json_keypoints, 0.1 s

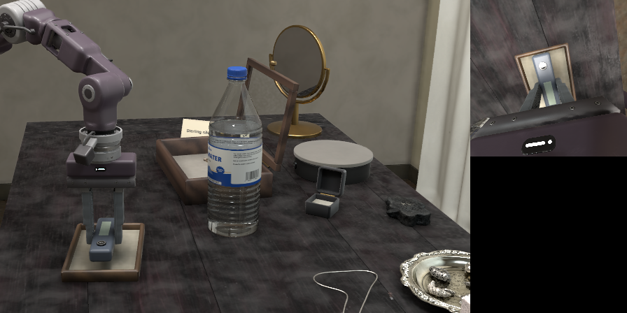R 399 -460 47, 0 0 -100, -98 18 0, 36. Camera 327 -1573 563, 25 92 -32, 97 -25 3
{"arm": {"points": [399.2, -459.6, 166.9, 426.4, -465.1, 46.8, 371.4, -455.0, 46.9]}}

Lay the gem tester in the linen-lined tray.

{"arm": {"points": [398.9, -458.0, 160.3, 408.5, -460.3, 40.3, 388.8, -456.6, 40.3]}}
